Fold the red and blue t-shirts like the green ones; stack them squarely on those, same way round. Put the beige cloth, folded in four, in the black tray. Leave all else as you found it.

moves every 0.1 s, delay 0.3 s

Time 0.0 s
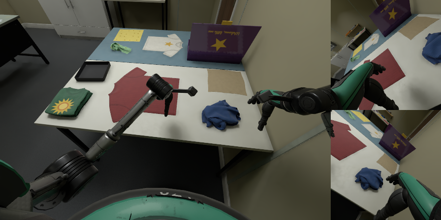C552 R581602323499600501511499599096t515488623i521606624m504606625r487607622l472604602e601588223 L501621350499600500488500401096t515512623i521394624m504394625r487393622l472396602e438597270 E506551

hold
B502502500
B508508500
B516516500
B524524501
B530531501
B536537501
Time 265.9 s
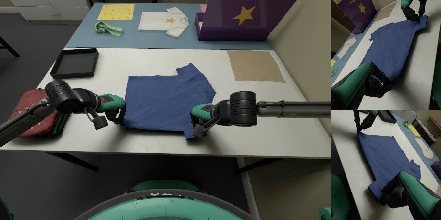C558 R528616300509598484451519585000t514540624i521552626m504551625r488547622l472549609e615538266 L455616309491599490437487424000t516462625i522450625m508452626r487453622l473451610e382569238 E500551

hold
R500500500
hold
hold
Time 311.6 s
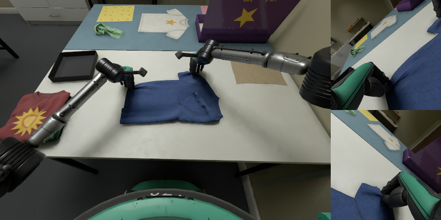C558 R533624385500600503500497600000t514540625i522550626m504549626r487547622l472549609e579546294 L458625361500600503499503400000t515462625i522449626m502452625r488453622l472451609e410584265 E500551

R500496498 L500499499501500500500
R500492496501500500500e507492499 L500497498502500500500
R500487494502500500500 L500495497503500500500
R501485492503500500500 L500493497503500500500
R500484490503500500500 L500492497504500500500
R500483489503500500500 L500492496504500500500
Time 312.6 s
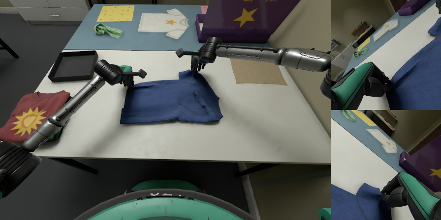C558 R533616380500600509500491600000t514540625i521550626m504549626r487547622l472549609e587540291 L458622359500600510499510400000t515462625i522449626m502452625r488453622l472451609e407584261 E500551

R500484483504500500500e515491492 L500494495505500500500
R500485482505500500500 L500495495505500500500
R499486482505500500500 L500496495504500500500
R500487482505500500500 L500496495504500500500
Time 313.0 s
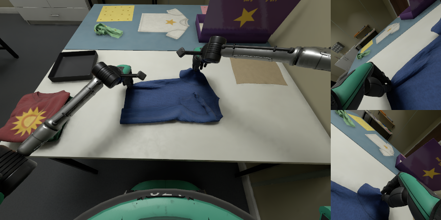C558 R533610375500599514500486599000t514540625i521550626m504549626r487547622l472549609e592538288 L458619358500599515499515401000t515462625i522449626m502452625r488453622l472451609e406584259 E500551

R500488483504500500500 L500497495504500500500
R500490484504500500500 L500497496504500500500e495498495
R499491484503500500500 L500498496503500500500
R499492485503500500500 L500499496503500500500
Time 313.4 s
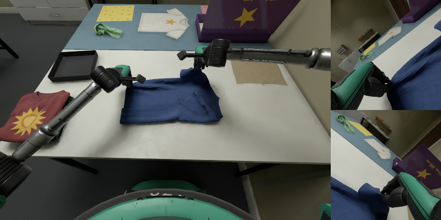C558 R533603367500598522500478598000t514540625i521550626m504549626r487547622l472549609e599536283 L458617356500598522499522402000t515462625i522449626m502452625r488453622l472451609e404585255 E500551

R500494487503500500500 L500499496
R500495490 L500499498502500500500
R500498495501500500500
R500499499
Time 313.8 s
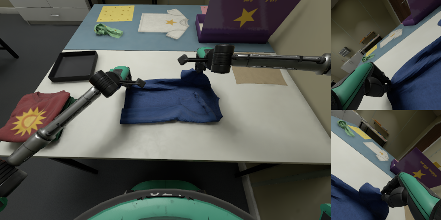C558 R533600362500596526501474596000t514540625i521550626m504549626r487547622l472549609e603535280 L458617355500596526500526404000t515462625i522449626m502452625r488453622l472451609e402585253 E500551

hold
hold
hold
hold
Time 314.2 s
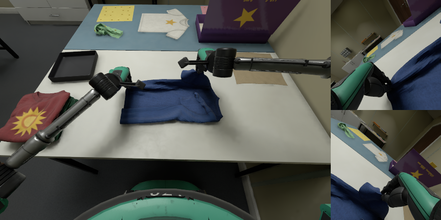C558 R533599360500596528500472596000t514540625i521550626m504549626r487547622l472549609e604536280 L458617355500596528499528404000t515462625i522449626m502452625r488453622l472451609e402585253 E500551

R500500495501500500500 L500499498501500500500
R500501491503500500500 L500499497503500500500
R500502488504500500500e505501495 L500499496504500500500
R501503487504500500500e505501495 L500499496504500500500
R501503486505500500500 L499499496504500500500
R501505484505500500500 L499500495505500500500
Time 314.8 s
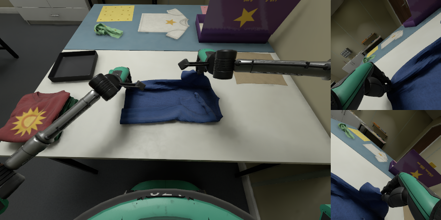C558 R533599358500596529500471596000t514540625i521550626m504549626r487547622l472549609e604536279 L458616354500596529499529404000t515462625i522449626m502452625r488453622l472451609e402585252 E500551

R500505483506500500500 L500499495506500500500
R500506482506500500500 L500500494506500500500
R500507482506500500500 L499500495506499500500
R501508483506500500500 L499500494506499500500
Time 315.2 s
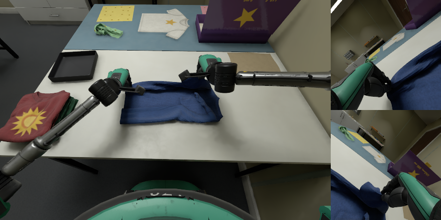C558 R533600353500593536500464593000t514540625i521550626m504549626r487547622l472549609e607537277 L458616353500594535499535406000t515462625i522449626m502452625r488453622l472451609e401586249 E500551

R501509483506500500500 L500500494506500500500
R500509483505500500500 L500501494506500500500
R500511483505500500500e501507497 L500502494506500500500
R500512484505500500500 L500502493506500500500
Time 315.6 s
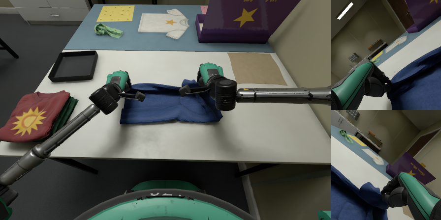C558 R533603346500590543500457590000t514540625i521550626m504549626r487547622l472549609e609541274 L458616351500590543500543410000t515462625i522449626m502452625r488453622l472451609e401587244 E500551

R500512486505500500500 L499502493506500500500
R500512487504500500500 L500503494506500500500
R500513487504500500500 L500504495506500500500
R500513488504500500500 L500504495506500500500
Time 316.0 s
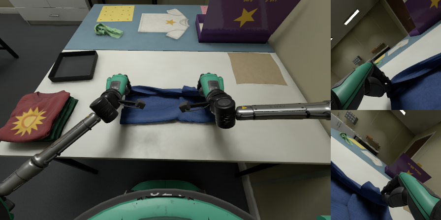C558 R533607340500587550501450587000t514540625i521550626m504549626r487547622l472549609e609545272 L458616349500587550500550413000t515462625i522449626m502452625r488453622l472451609e400588239 E500551

R500512490504500500500 L499504495505500500500
R500511491503500500500 L500504495504500500500
R500510492503500500500 L500503496503500500500
R500508494 L500503496503500500500
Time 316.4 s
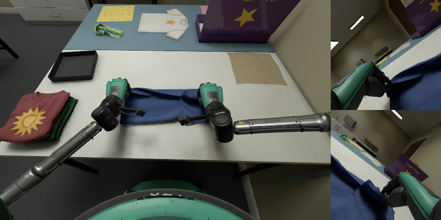C558 R533612335500583555501445583000t514540625i521550626m504549626r487547622l472549609e609549271 L458618347500582557500557418000t515462625i522449626m502452625r488453622l472451609e401590234 E500551

R500505496501500500500
hold
hold
L500500500
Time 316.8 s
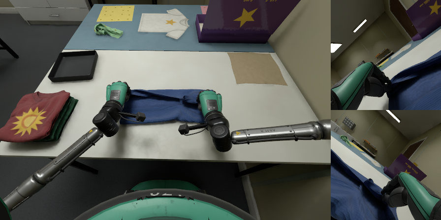C558 R533616332500581558501442581000t514540625i521550626m504549626r487547622l472549609e608552270 L458619345500579561500561421000t515462625i522449626m502452625r488453622l472451609e402591231 E500551

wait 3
R500500500499500500500t504528487i498484493m501493496r500502500l500502500 L500500500498500500500t504469485i497517492m503507496r500498500l500498500e496497504
R500500500497500500500t503511494i500498498m500504498r499511501l499507501 L500499500497500500500t502486494i499501499m502497499r500493500l498492501
R500500500495500500500t501491500i499513501m500513500r499522502l499518501 L500499501496500500500t500508499i499488501m501483500r499483501l499482501
R499500500495500500500t500483501i498517501m500516500r500520500l500520500e501494503 L500500500495500500500t500515500i500482500m500480500r500482500l500481500
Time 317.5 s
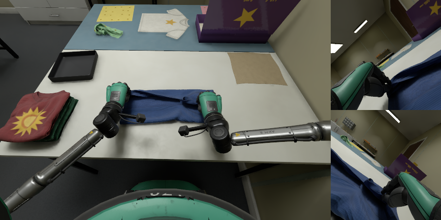C558 R533617331500581558501442581000t514540625i521550626m504549626r487547622l472549609e608552270 L458619345500579561500561421000t515462625i522449626m502452625r488453622l472451609e402590231 E500551

R499500500494500500500t501479502i498517500m501513500r501513499l501512499 L500499500494500500500t500519500i499483499m500482500r501488500l501489499
R499501499494500500500t500488500i499511499m501510500l501506499 L500500500493500500500t500511500i499490499m500491500r501492499l501493499
R499500499493500500500t500496500i500505499m500505500l501503499 L500499501493500500500m500498500r500494500l501496500
R499501498492500500500t500501500i500501500 L500500500492500500500t499500500
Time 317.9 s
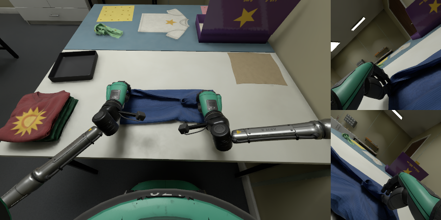C558 R533617331500584554501446584011t515534624i522560626m504561625r486566623l471565610e608551270 L458619345500582557500557418013t515466624i522439626m504438625r487439622l471435610e401589233 E500551

R499500498492500500500t500501500 L501499499492500500500t500499500i500501500
R499500498492500500500l500501500 L501500499491500500500t500499500
R498500497492500500500 L500500499491500500500
R498501497491500500500 L500500499491500500500
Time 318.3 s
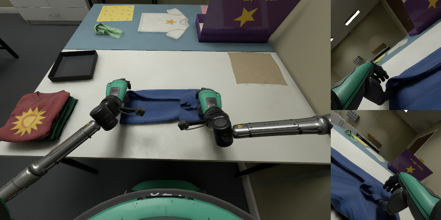C558 R533617330500589546500454589032t515523625i521570625m504570625r487570622l472572609e609549271 L458619345500587549500549413033t515477624i521429625m504430625r488430622l472428609e399588236 E500551

R498501497491500500500 L501500498491500500500
R497500496490500500500 L501501497490500500500
R497500495490500500500e498492505 L501501496490500500500
R496500494490500500500 L501501495490500500500
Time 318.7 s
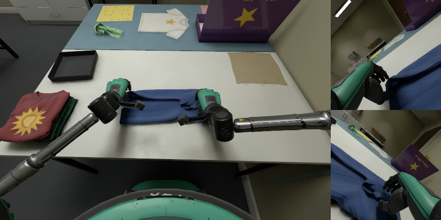C558 R532618329500594535500465594031t515524624i521570626m504570625r487571622l472572609e609547271 L458620344500593538500538407031t515476624i521430625m504430625r488429622l472427609e399587240 E500551

R496501493491500500500 L502501494490500500500
R496501492491500500500 L502501493490500500500
R497500491491500500500 L502501492491500500500
R496499489490500500500 L502501490491501500500e499496506
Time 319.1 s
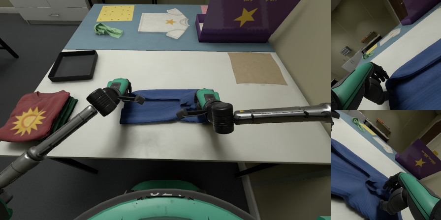C558 R531618326500598520501480598031t515524624i521570626m504570625r487571622l472572609e608544273 L458621341500597523500523403031t515476624i521430625m504430625r488429622l472427609e399586245 E500551

R495499483490500500500 L502500485491501500500e497495503
R494499479491500500500 L502499481492500500500e496496500
R495499481493499500500 L502499479493500500500
R496497485494499500500 L502498481494501500500
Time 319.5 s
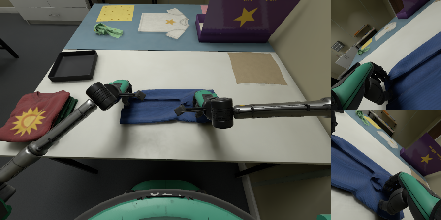C558 R529619322500600507500493600031t515524624i521570626m504570625r487571622l472572609e608543274 L459621337500600510499510400031t515476624i521430625m504430625r488429622l472427609e399585247 E500551

R499493492497497500500 L502495485497502500500
R501491497500495500500 L502491489500503500500
R503487500502495500500 L502487492501503500500
R504485500503495500500 L501484494501503500500
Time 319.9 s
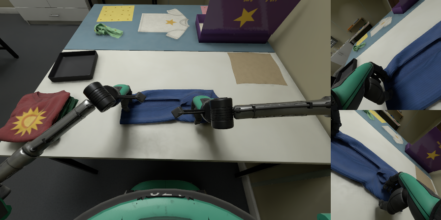C558 R527618314500600498499502600031t515524624i521570626m504570625r487571622l472572609e608542274 L460621329500600501499501400031t515476624i521430625m504430625r488429622l472427609e397584246 E500551

R506482501503495500500 L501482496501503500500
R506482502502495500500 L501481497501503500500
R506482502501496501500e508488490 L501481498500503500500
R506484502501497500500 L501483499500502500500
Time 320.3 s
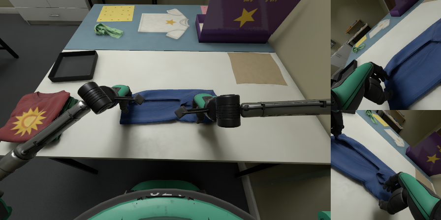C558 R528613314500600501492499600031t515524624i521570626m504570625r487571622l472572609e612540270 L461615326500600502495502400031t515476624i521430625m504430625r488429622l472427609e395582245 E500551

R504490501501498500500 L501489499
R502496500
hold
hold
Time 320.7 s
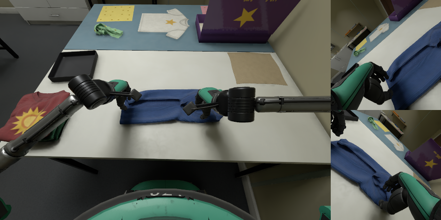C558 R531607315500600502487497599031t515524624i521570626m504570625r487571622l472572609e614536267 L461609325500600503491503400031t515476624i521430625m504430625r488429622l472427609e394581246 E500551

R500500503500497500500 L502500501500499500500
R500500505500493500500 L504500502500497500500
R500500507500491500500 L506500502500495500500
R500500508500490500500 L506500503500494500500
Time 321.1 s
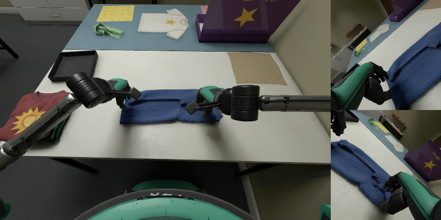C558 R531606315500600503486497599031t515524624i521570626m504570625r487571622l472572609e615536266 L461608325500600503491503400031t515476624i521430625m504430625r488429622l472427609e394581247 E500551

R500500509500488500500 L506500503500494500500
R500500509500487500500 L506500503500494500500
R500500510500486500500 L507501503500493500500
R500500511500485500500 L507501503500492500500
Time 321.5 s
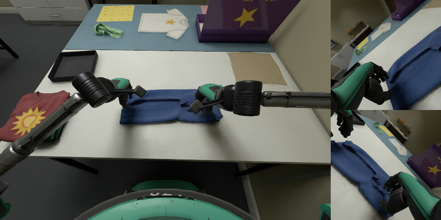C558 R531606317500600503475497597031t515524624i521570626m504570625r487571622l472572609e616535265 L463608326500600503497503400031t515476624i521430625m504430625r488429622l472427609e397583248 E500551

R501501512500484500500 L506501504500492500500
R500501512500483501500 L507501503500492500500
R500500512500483501500e498492503 L507502503500491500500
R500501512500483500500 L507502503500491500500
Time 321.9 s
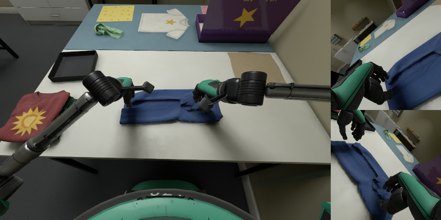C558 R531606322499600503454497589031t515524624i521570626m504570625r487571622l472572609e617533264 L466608327500600503508503400031t515476624i521430625m504430625r488429622l472427609e404586252 E500551

R501501513500482500500 L507502503500491500500
R500502513500481500500 L506503503500491501500
R500501514500481500500 L506503503500490500500
R500501514500482500500 L505504503500490500500
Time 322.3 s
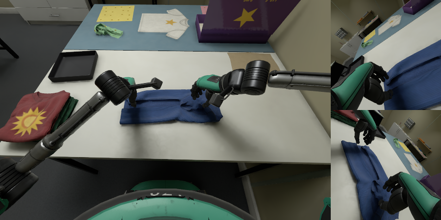C558 R531606327498600502437497578031t515524624i521570626m504570625r487571622l472572609e616531265 L468609329500600503519503402031t515476624i521430625m504430625r488429622l472427609e408588254 E500551

R500502514500482500500 L505504502500491500500
R500503515500482500500 L505504501500491500500
R499504515500482500500 L504504501500491500500
R499506514500482500500 L504505501500491500500
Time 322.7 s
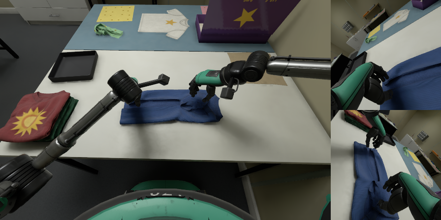C558 R531607332498600502419497559031t515524624i521570626m504570625r487571622l472572609e613529269 L471611330500600503532503405031t515476624i521430625m504430625r488429622l472427609e414591256 E500551

R498507513500483500500 L503505501500491500500
R498508512500484500500 L502505500500491500500
R498509509500485501500e488509512 L501506500500493500500
R499510506501486501500 L502508500500495500500
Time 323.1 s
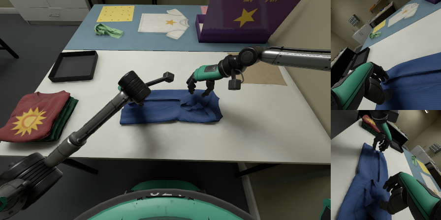C558 R531609339498600501406497534031t515524624i521570626m504570625r487571622l472572609e608534275 L473613330499600503545503411031t515476624i521430625m504430625r488429622l472427609e421593257 E500551

R500511504501488500500 L501512500500496500500
R500512502500490499500 L501514500500497500500e501500498
R500517498500492499500 L501517500500498500500
R500520496500494500500 L501517500500498500500
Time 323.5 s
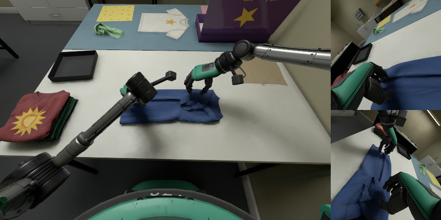C558 R530613342496600501401496515031t515524624i521570626m504570625r487571622l472572609e604538279 L473615331499600503553503415031t515476624i521430625m504430625r488429622l472427609e423594257 E500551

R500515494 L501517499500498500500
R501505494 L500513500
R501500493 L500508500
R500500492
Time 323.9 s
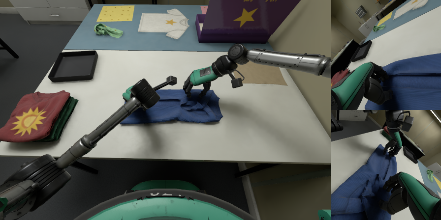C558 R530620342497600500400497504031t515524624i521570626m504570625r487571622l472572609e601542281 L474623331499600502556502417031t515476624i521430625m504430625r488429622l472427609e424594256 E500551

R499500490
R500501490
R500501489
R500501488
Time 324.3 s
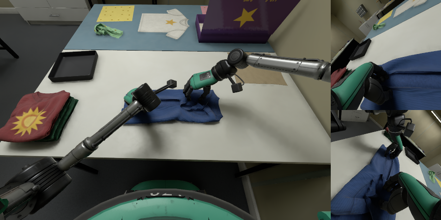C558 R530621339497600500400497504031t515524624i521570626m504570625r487571622l472572609e602542280 L474625331499600503557503418031t515476624i521430625m504430625r488429622l472427609e424595255 E500551

R500500487 Lt501501501
R500500487
R500500486
R500501486e506494495
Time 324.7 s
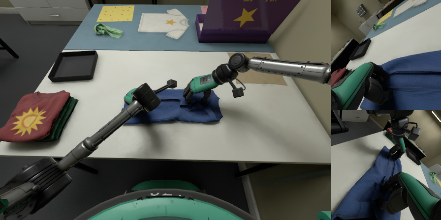C558 R530621334497600500400497504031t515524624i521570626m504570625r487571622l472572609e606541277 L474625331499600502557503418031t515476624i521430625m504430625r488429622l472427609e424595255 E500551

R501501486e506495494
R501500486
R501500488
R500501490 Lt501501500
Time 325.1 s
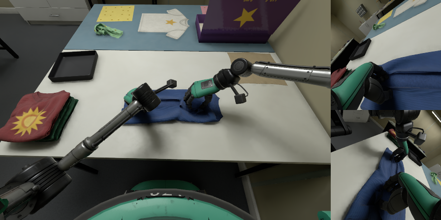C558 R530621329497600500400497504031t515524624i521570626m504570625r487571622l472572609e608540275 L474625331499600502557503418031t515476625i521430625m504430625r488429622l472427609e424595255 E500551

R501502493
R500504496
R500506498 Lt501502500
R500506499
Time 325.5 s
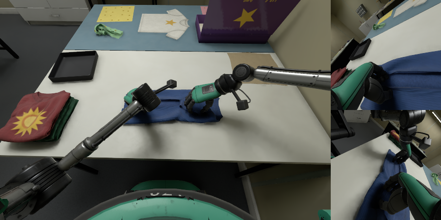C558 R531622324497600500400497504031t515524624i521570626m504570625r487571622l472572609e610540273 L474625331499600503557503418031t515476625i521430625m504430625r488429622l472427609e424595255 E500551

R500504499
hold
hold
hold
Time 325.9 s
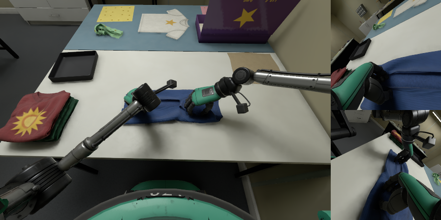C558 R531624323497600500400497504031t515524624i521570626m504570625r487571622l472572609e610540272 L474625331499600502557503418031t515476624i521430625m504430625r488429622l472427609e424595255 E500551

R499501499500501500500 L499502502500501501500
R498501498500503500500 L499501504500503501500
R498501497500504500500 L499501505500504500500
R498501496500504500500t501500500m501501500 L499501506500504500500t502500500
R497501496499504500500 L499501506500504500500t502499500
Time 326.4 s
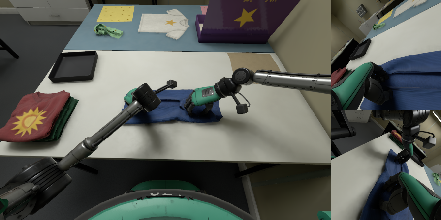C558 R531624323497600501400497505031t514523624i521570626m504570625r487571622l472572609e610540272 L474625331499600503556503417032t515477624i521430625m504430625r488429622l472427609e424595255 E500551

R497501496499505500500 L498501507501505500500
R497501496500505500500t502501500 L499501507501506500500t501498500
R497501496500505500500 L498501507500506501500t501497500
R497501496500506500500 L499501508500506501500
